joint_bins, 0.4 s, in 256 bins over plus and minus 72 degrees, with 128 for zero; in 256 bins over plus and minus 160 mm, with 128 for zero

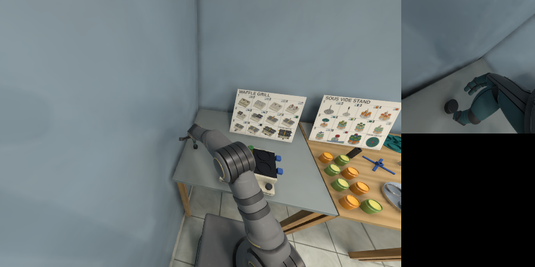R joints -39 47 -4 77 -30 26 51, 554 327 63, 0 0 -100, 98 19 0, 46, tips 12 10 104, 20 68 106, 5 69 105. Torso joints 580. Base. Camera 19 177 694, 69 15 -71, 21 -98 0

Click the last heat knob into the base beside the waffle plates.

126 135 124 127 127 122 133 145 128 128 128 128 128 128 128 128 128 128 128 128 128
